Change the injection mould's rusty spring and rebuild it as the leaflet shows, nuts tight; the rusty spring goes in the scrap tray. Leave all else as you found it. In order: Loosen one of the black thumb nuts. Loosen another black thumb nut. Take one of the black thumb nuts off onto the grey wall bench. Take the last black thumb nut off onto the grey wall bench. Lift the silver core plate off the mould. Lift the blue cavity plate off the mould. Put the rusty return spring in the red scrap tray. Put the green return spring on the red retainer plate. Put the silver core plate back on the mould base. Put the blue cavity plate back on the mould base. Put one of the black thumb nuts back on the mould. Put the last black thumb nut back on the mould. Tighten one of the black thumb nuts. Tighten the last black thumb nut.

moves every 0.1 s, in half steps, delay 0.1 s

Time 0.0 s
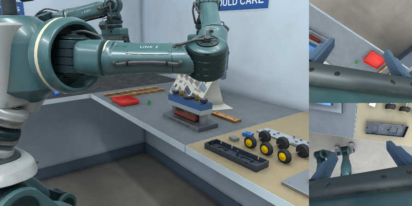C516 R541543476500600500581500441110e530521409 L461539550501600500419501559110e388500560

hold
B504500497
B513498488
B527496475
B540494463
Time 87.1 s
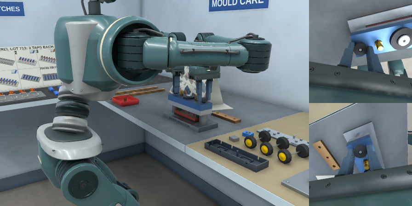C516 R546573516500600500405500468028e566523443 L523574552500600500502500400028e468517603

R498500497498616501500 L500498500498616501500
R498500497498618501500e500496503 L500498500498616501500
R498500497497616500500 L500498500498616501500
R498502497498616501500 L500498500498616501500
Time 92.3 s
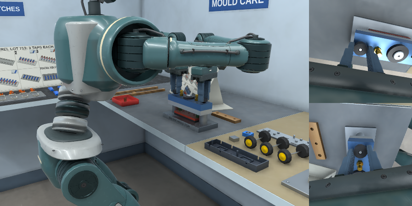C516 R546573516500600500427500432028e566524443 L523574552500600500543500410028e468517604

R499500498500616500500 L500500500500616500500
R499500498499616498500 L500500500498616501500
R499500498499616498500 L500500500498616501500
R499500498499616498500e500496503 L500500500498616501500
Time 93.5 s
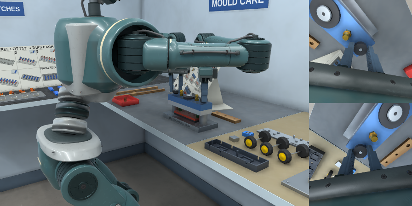C516 R547573515500600500519500598028e566523442 L523574552501600500412501548028e468519604

R498500501498562501515 L500500500500562500515
R498500501498532501507 L500500500500534500507
R500500500500512500500
hold
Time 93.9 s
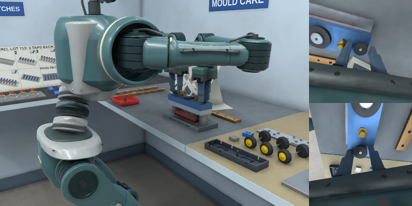C516 R546573515500600500562500578035e566523443 L523574552501600500445501584040e468519604

hold
hold
R498500501498454501500 L500500500501454502500
R498500501500408503500 L499500498501408502500
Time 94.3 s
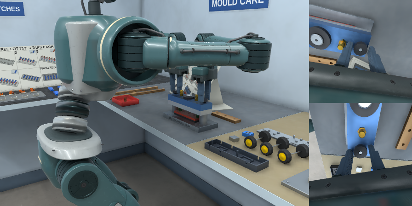C516 R546573515500600500563500577035e566523443 L523574552500600500446500584035e468519604

R498500501501384502500 L499500498500384500500
R500500500503384500500 L500500500502384499500
R500500500500384500500 L500500500502384499500e497490502
R500500500500384500500 L500500500500384500500
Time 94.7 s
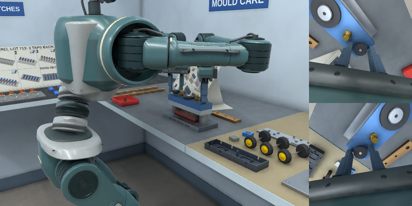C516 R546573516500600500495500600035e566524443 L523574552500600500404500526035e468519603

R500500500500382500500 L500498500500382500500
R500500500501382502500 L500500500500382500500
R500500500501384502500 L500500500502384499500
R500500500501384502500 L500500500502384499500
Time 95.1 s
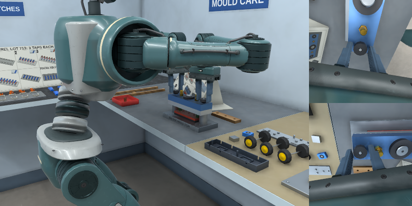C516 R546573515500600499422500563035e566524443 L523574552500600500416499446035e468518603

R500500500501384502500 L500500500502384499500
R500500500500384500500 L500500500500384500500
R500500500500384500500 L498502501500384500500e498494501
R500500500501382502500 L498500501500382500500
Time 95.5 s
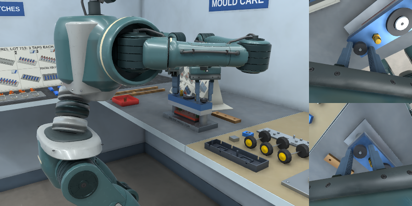C516 R546573515500600500401500486035e566524443 L523574552500600500483500401035e468518603

R500500500501384502500 L500500500502384499500
R499502498501384502500 L500502500503384500500
R500500500500384500500 L502500499503384500500e503494498
R500500500500384500500 L500500500500384500500
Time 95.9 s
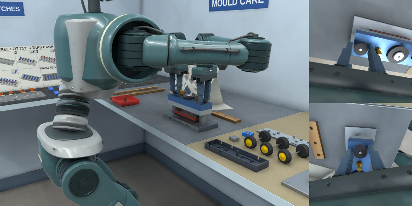C516 R546573515500600500445500417035e566523443 L523574552500600500562500422035e468517604

R500498500501384502500e500494503 L500500500500384500500
R500498500501388502500 L500498500500388500500
R500500500500410500500 L500500500502410499500
R500502500500436500465 L500500500502436499465
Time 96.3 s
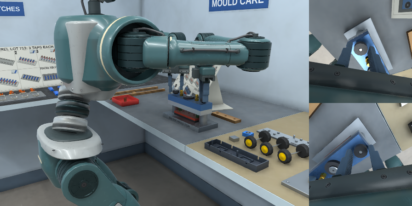C516 R546573515500600500523500403035e566523443 L523574552500600500600500492035e468516603

R500500500500466500500 L500500500500466500500
R500500500 L500500500
hold
R498500501500508500500 L500500500501508502500
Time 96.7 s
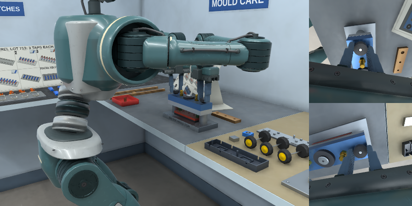C516 R546573515500600500551500414029e566523443 L523574552500600500597500522028e468516604

R500500500500546500500 L500500500498546501500
R500500500500588500500 L500500500498588501500
R500500500500612500500 L500500500498612501500
R500500500499616498500 L500500500498616501500e500500500
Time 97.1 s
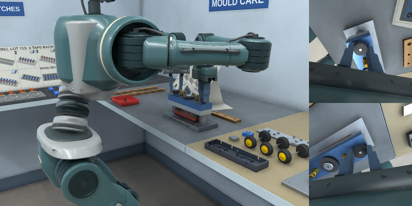C516 R546573515500600500522500402028e566523443 L523574552500600500600500491028e468517604

R500500500499618498500 L500500500498616501500
R500500500499616498500e500496503 L500500500498616501500
R500500500500616500500 L500500500500618500500
R500500500500616500500 L500500500500616500500
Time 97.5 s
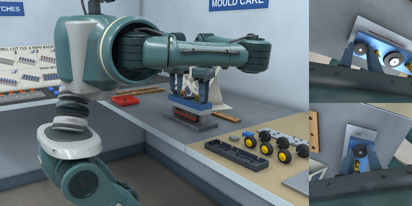C516 R546573516500600500442500418028e566523443 L523574552500600500560500420028e468517604

R499500498499618498500 L500500500500616500500
R499500498499616498500 L500500500498616501500
R499500498497616500500e502496499 L500500500498618501500
R499500498500616500500 L500500500498616501500e498502501
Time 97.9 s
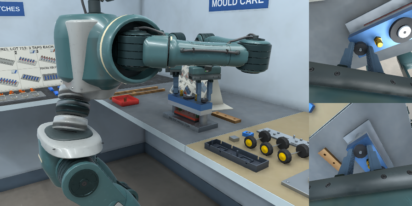C516 R546573516500600500401500488028e566524443 L523574552500600500481500402028e468517604

R499500498499616498500 L500500500498616501500
R499500498497616500500 L499500498498616501500
R497500500497618500500 L499500498498618501500
R497500500497616500500 L499500498498616501500
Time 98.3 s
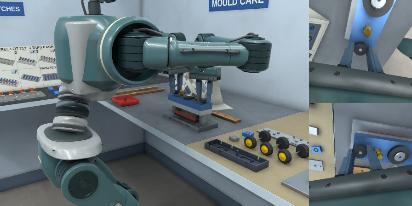C516 R546574516500600500424500566028e566523443 L523574552500600500414501448028e468518604

R497500500499616498500 L499500498498616504500
R497500500499616498500 L499500498498616504500e503494498
R497500500500616500500 L499500498500616503500
R497500500498612501500 L499500498500612503500
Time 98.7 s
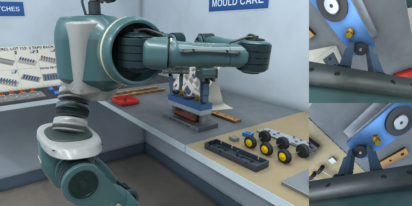C516 R547574515500600500498500600028e566524443 L523574552501600500404501529028e468518604

R498500501498590501500 L499500498500592503500
R498500501500564500515 L499500498500564503515
R498500501500534500507 L499500498500534503507
hold
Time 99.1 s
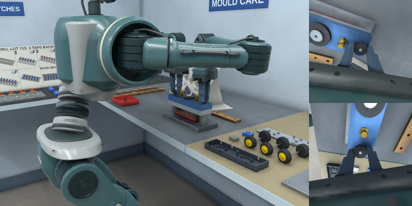C516 R546574515500600500559500581032e566525443 L523574552501600500441501581030e468519604

hold
hold
hold
R500500500498456501500e502490499 L501498502502454499500
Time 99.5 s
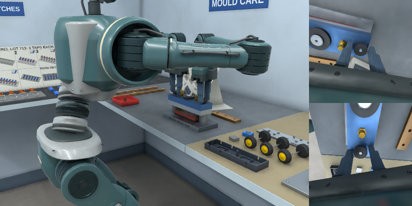C516 R546574515500600500563500577035e566525443 L523574552500600500446500584035e468519603

R500500500498412501500 L501498502502408499500
R500500500501392502500 L498500501502386499500e498494501
R500498500501392502500 L500500500500384500500
R499500498500390500500 L500500500500382500500
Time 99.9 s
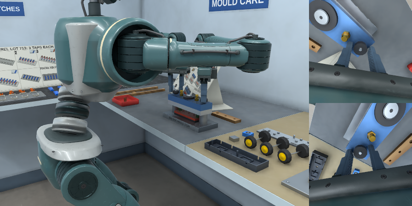C516 R546573516499600500509500600035e566523443 L523574552500600500407500537035e468518603

R500502500500390500500 L500502500500382500500
R500500500501390502500 L500500500502384499500
R500500500501390502500 L500500500502384499500
R500500500501390502500 L500500500502384499500e498494501
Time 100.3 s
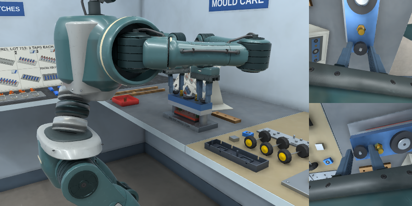C516 R546574515499600499436500577035e566523443 L523574552500600500411500455035e468518603

R500500500501390502500 L500500500502384499500
R500500500501390502500 L500500500502384499500
R500500500502390499500 L500500500500384500500
R500500500502392499500 L500500500500384500500
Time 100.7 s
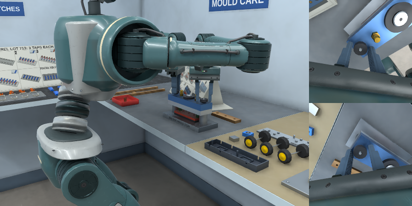C516 R546574515499600499400499509035e566523443 L523574552500600500473500404035e468518603

R500500500501392502500 L500500500500382500500e498494501
R500500500500390503500 L500500500502382499500
R500500500500390500500 L500500500502384499500
R500500500500390500500 L500500500502384499500
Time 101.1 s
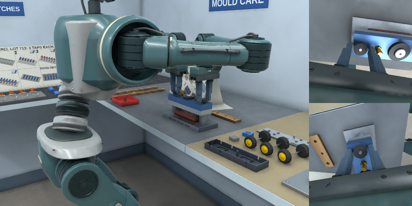C516 R546574515499600500423499436035e566523443 L523574552500600500554500416035e468517603

R500500500501390502500 L500500500500384500500
R500500500501390502500 L500500500500384500500e498494501
R500500500501396502500 L500502500500388500500
R500500500500414500500 L500500500502408499500
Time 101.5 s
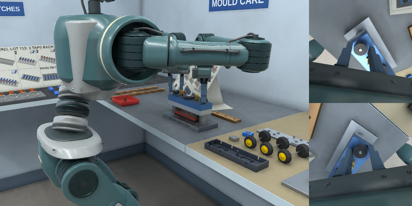C516 R546574515500600500492500400035e566523443 L523574552500600500599500483035e468517604

R500500500500438500465 L500500500500436500465
R500500500500466500500 L500500500500468500500
hold
hold
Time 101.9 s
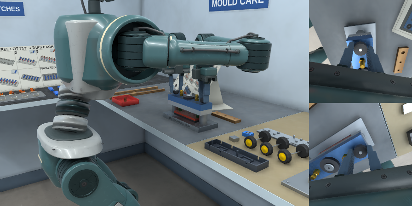C516 R546574515500600500529500404029e566523443 L523574552500600500598500522029e468517604

R500500500500508500500 L500500500500506500500
R500500500500546500500 L500500500500544500500
R500500500500586500500 L500500500500584500500
R500500500499608498500 L500500500500606500500
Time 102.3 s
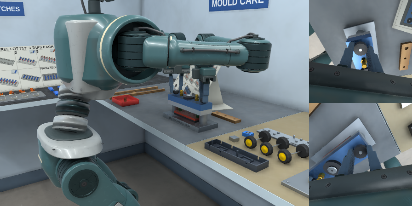C516 R546574515500600500508500400028e566523443 L523574552500600500600500502028e468517604

R500500500499612498500e502496499 L500500500500610500500
R500500500499612498500 L500500500500610500500e500498500
R500500500499612498500 L500500500498610501500
R500500500499612498500 L500500500498612501500
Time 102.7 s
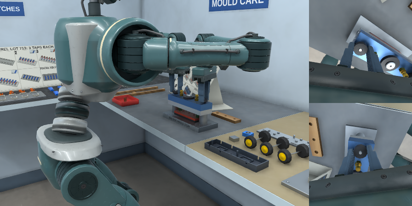C516 R546574516500600500434500425028e566523443 L523574552500600500572500431028e468518604

R500500500500612500500 L500500500500612500500
R499500498500614500500 L500500500500612500500
R499500498499614498500 L500500500500610500500
R499500498499614498500 L500500500498610501500
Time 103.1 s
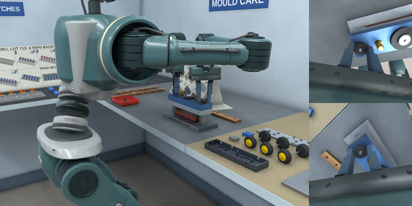C516 R546574516500600500400500496028e566523443 L523574552500600500501500400028e468518604

R499500498499612498500 L500500500498610501500e498498501
R499500498499612498500 L500500500498610501500
R497500500497612500500 L500500500498612501500
R497500500497612500500 L500500500498612501500
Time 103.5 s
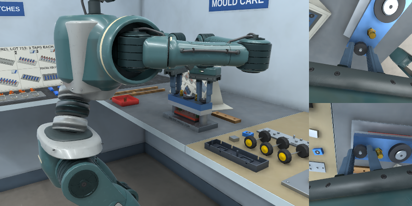C516 R546574516500600500428500569028e566523443 L523574552500600500429500429028e468518603

R497500500499612498500 L500500500498610501500
R497500500499614498500 L500500500498610501500
R497500500498612501500 L500500500500610503500
R498500501498612501500e501498502 L500500500500612503500e503498500
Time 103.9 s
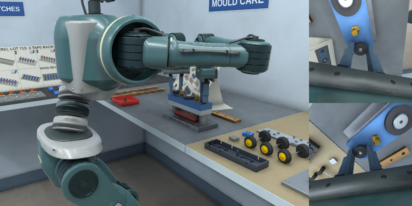C516 R546574515500600500500500600028e566524443 L523574552501600500400501501028e468519604

R498500501498610501500 L500500500500608503500
R498500501498596501500 L500500500500594503500
R498500501498578501500 L500500500500576503500
R498500501500558500500 L500500500501558502500
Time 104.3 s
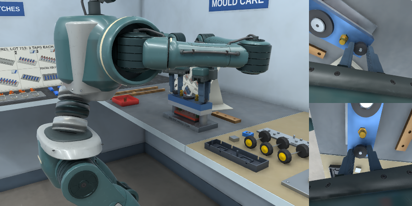C516 R546574515500600500566500575028e566524442 L523574552500600500425500566028e468519604

R498500501500540500500 L500500500500542500500
R500500500500522500500 L500500500500524500500
hold
hold
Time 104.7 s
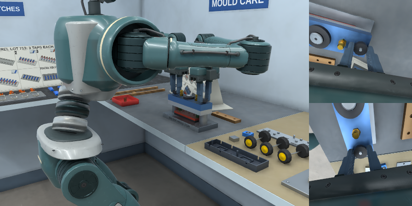C516 R546574515500600500582500557028e566525443 L523574552500600500443500582028e468519604

R500500500498504501516 L500500500500502500516
hold
R500500500500502500500
hold
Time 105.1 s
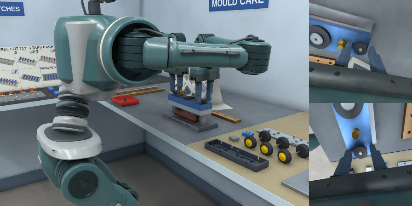C516 R546574515499600499583501556044e566525443 L523574552500600500444500583042e468519604

R500498500 L499498498
R500486500 L499486498
R500468500 L499468498
R499444496 L497442500
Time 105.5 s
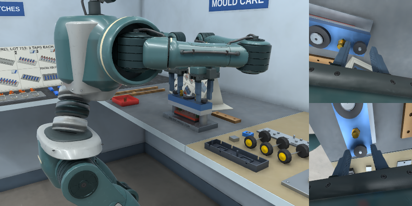C516 R546572516500600500583500556044e566524443 L523572552500600500444500583044e468519604

R499424491500500500526 L491424501500500500526e493454500
R496414474e499440478 L473414507e479450505
R490412455e494416457 L455412510
R488420442e489418444 L444420511
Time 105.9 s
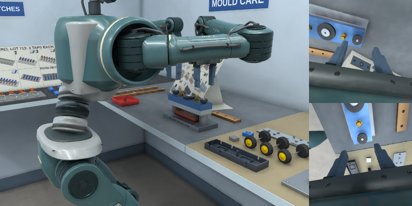C516 R546556512500600500583500556064e566516441 L519556553500600500444500583060e466511604

R486432443e486436443 L442434512
R490452455e486452456 L454454511
R493470470 L470470507
R499486486 L485484503
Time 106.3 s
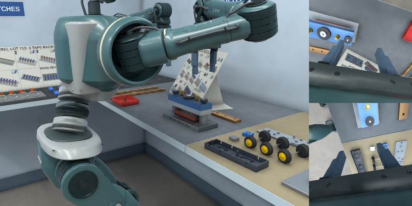C516 R543544501500600500583500556070e564502430 L508544555501600500444500583070e457505607

R501496494
hold
hold
hold
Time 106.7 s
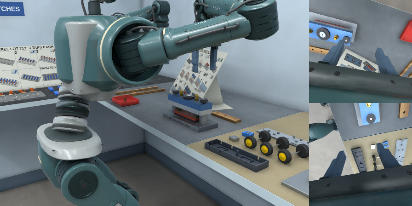C516 R543543500500600500583500556070e563501428 L507543556500600500444500583070e455504608

hold
hold
hold
hold
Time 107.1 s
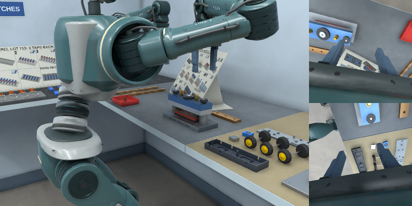C516 R543543500500600500583500556070e563501428 L507543556500600500444500583070e455504608

hold
hold
hold
hold
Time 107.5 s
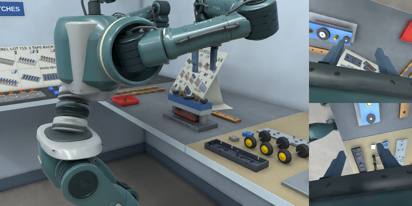C516 R543543500500600500583500556070e563501428 L507543556500600500444500583070e456504608

done
